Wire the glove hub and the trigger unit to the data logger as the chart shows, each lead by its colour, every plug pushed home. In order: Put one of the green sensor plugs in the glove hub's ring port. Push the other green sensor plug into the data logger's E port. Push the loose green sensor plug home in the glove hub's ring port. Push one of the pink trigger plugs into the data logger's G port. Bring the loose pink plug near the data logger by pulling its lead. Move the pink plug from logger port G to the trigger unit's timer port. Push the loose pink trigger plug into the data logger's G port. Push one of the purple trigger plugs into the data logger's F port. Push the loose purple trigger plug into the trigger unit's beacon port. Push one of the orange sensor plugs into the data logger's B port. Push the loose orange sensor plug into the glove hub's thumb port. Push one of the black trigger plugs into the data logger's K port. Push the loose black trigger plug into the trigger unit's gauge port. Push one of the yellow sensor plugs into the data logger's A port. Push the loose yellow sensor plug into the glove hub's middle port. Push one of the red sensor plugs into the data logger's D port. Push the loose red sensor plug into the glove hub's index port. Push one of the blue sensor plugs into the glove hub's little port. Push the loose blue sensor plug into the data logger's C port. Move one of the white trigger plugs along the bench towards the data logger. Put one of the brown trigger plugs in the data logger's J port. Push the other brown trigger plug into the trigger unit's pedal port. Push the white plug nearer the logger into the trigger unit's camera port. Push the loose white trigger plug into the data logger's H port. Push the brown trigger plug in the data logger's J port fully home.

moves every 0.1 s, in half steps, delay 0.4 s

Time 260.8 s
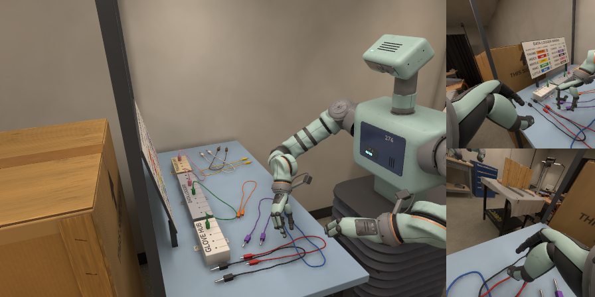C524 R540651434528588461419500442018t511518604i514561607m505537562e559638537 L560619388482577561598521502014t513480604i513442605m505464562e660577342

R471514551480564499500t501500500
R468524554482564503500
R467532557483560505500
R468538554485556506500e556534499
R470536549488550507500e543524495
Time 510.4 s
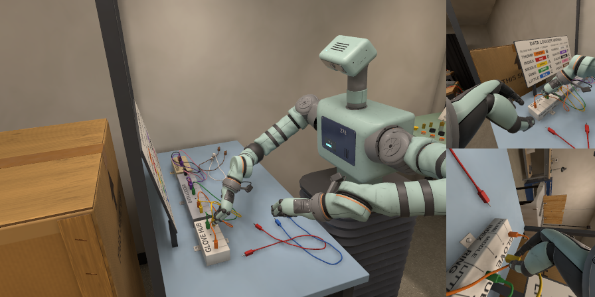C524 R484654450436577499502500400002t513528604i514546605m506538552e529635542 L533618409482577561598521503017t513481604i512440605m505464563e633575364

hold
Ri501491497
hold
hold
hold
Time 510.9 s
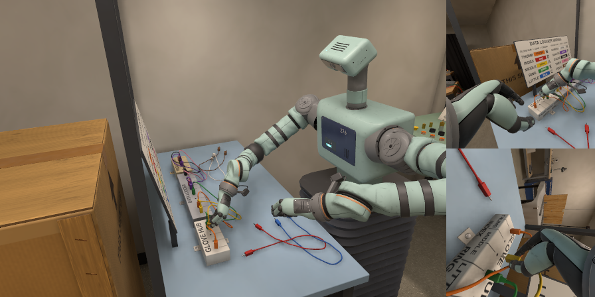C524 R482655450436577499502500400002t513527604i513547605m506538552e529635542 L533618409482577561598521503017t513481604i512440605m505464563e633575364

hold
hold
R502496504
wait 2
R503498503499500503500
R504502505497500503500
R507504506497500503500
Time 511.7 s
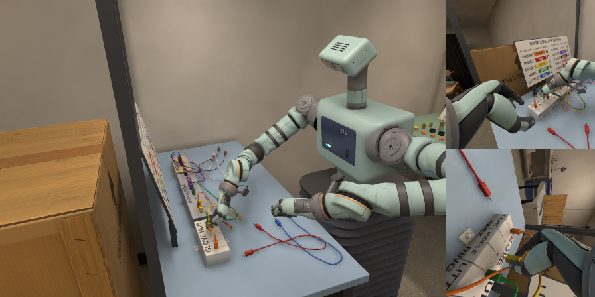C524 R482655450436577499502500400003t514527604i513547605m506538552e529635542 L533618409482577561598521503017t513481604i512440605m505464563e633575364

R506504504497500503500
R503502501497500503500
R500504500
R497506499
R497504499
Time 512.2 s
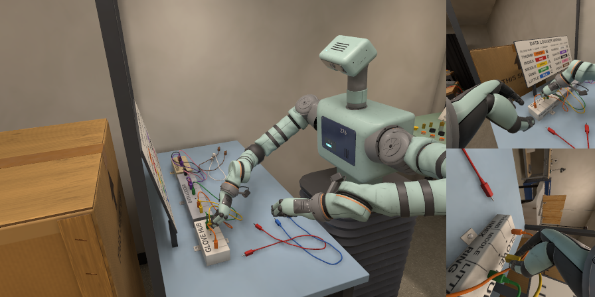C524 R483656450434575497502498400002t514527604i513547605m506538552e530637544 L533618409482577561598521503017t513481604i512440605m505464563e633575364

R499504503
R502504504
hold
R503502503t500510497i502488495
Rt501512497i503486495
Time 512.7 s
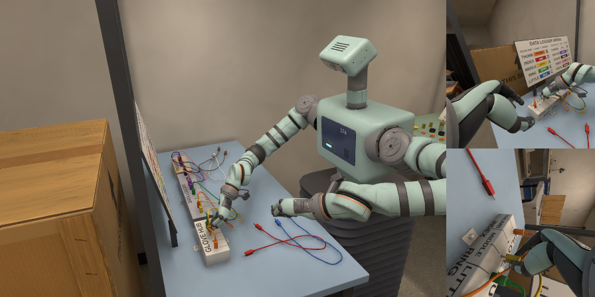C524 R482658450433574497502498400002t513527604i513547605m506538552e530637543 L533618409482577561598521503017t513481604i512440605m505464563e633575364

Rt501514496i503485494
Rt502516495i503483493
R500500504t502518493i502480491
Rt502519492i502479490
Rt502519493
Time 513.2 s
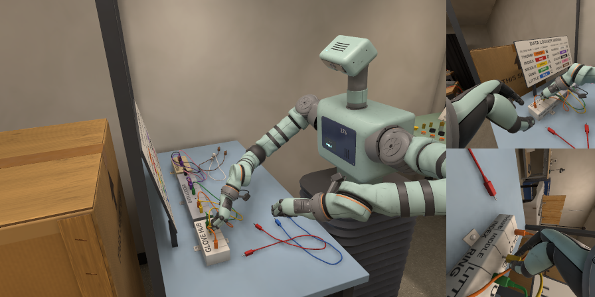C524 R483659450433574497502497400002t513528604i515547606m506538552e531637543 L533618409482577561598521503017t513481604i512440605m505464563e633575364

hold
hold
R500504504t503523491i504476488
R500508506t503529486i505470482
R500514506500500500500t504530486i506469482
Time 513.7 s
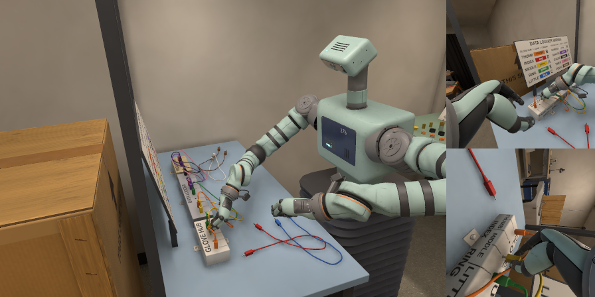C524 R482659450433574497502497400001t513528604i514547606m506538552e531637543 L533618409482577561598521503017t513481604i512440605m505464563e633575364

R499516507t504530485
R499516507
R497516508i507468481
R496516506
hold
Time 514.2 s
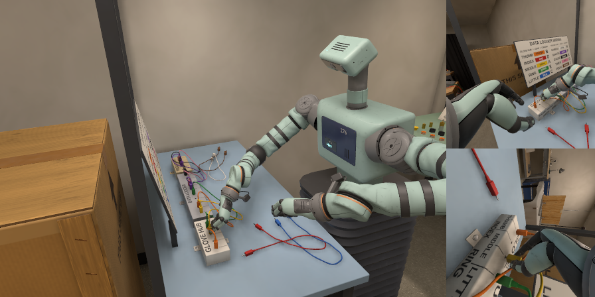C524 R483660450433574496502497400000t511529604i513547606m506538552e531638544 L533618409482577561598521503017t513481604i512440605m505464563e633575364

hold
hold
hold
R496504506
R498502505
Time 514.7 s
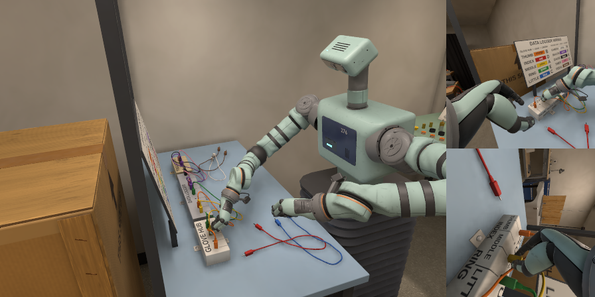C524 R483662450433574496503497400000t510530603i513548606m506538552e532639544 L533618409482577561598521503017t513481604i512440605m505464563e633576364

R498496505
R500492504
R502490504
R502488504
hold
hold
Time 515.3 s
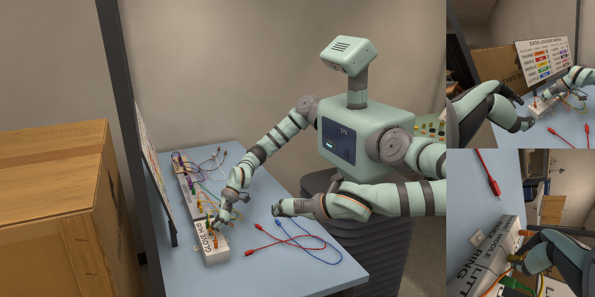C524 R483661450433574496502497400000t512530604i513548606m506538552e531639544 L533618409482577561598521503017t513481604i512440605m505464563e633575364

hold
hold
hold
hold
hold
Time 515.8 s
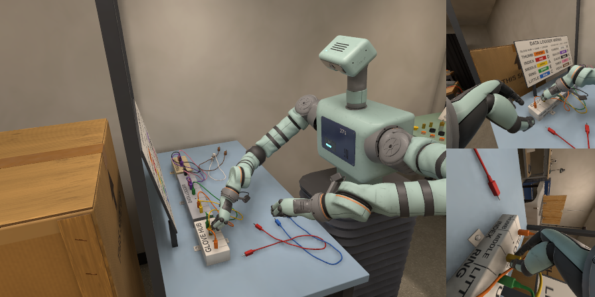C524 R483661450433575497502497400000t513530604i514547606m506538552e531638544 L533618409482577561598521503017t513481604i512440605m505464563e633575364

Rt503527487i506470483m500500501
Rt501514495i503485493m500500503
Rt500497500i500503499m499500505
Rt499491500i499510499m499500505
Rt498490500i498511499m500500505
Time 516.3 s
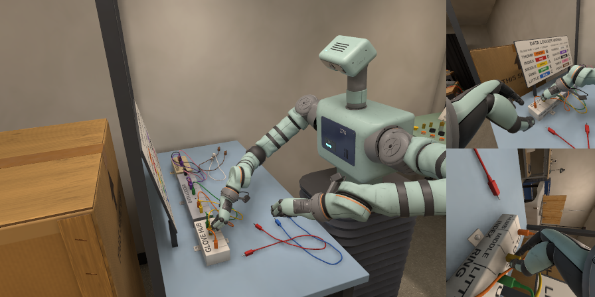C524 R482661450433575497502497400001t514529604i514547606m506538553e531638544 L533618409482577561598521503017t513481604i512440605m505464563e633575364

Rt498491500i498510499
Rt498493500i498504500m500500502
Rt499494501i499500501m500499503
Rt499495501i500498501
hold
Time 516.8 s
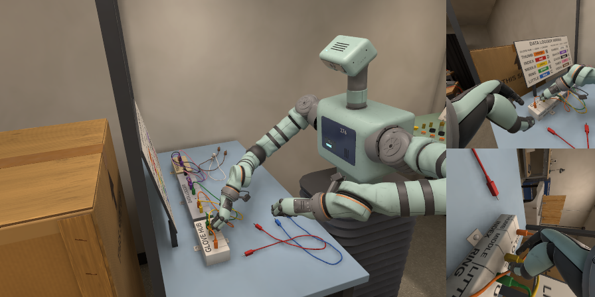C524 R483660450433574497502497400013t513522604i514558605m505538559e531638544 L533618410482577561598521503017t513481604i512440605m505464563e633575364

hold
R500496504t500497501
R502492504t500498501
R508484503
R519474503
R528460506t500499500
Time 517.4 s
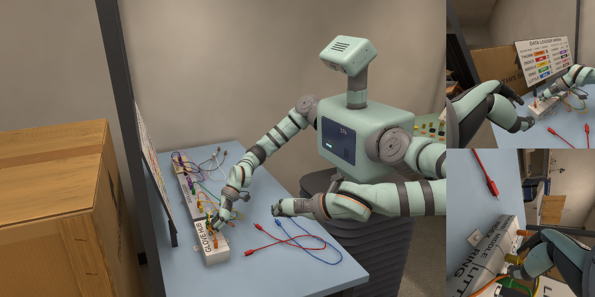C524 R483660450433574497502497400015t512519604i513558606m505537562e531638544 L533618409482577561598521503017t513481604i512440605m505464563e633575364

R533450512498502496500t500502500
R533446523498506490500
R528446542498514479500
R518448566493524468500t500502500
R510452582490530459500
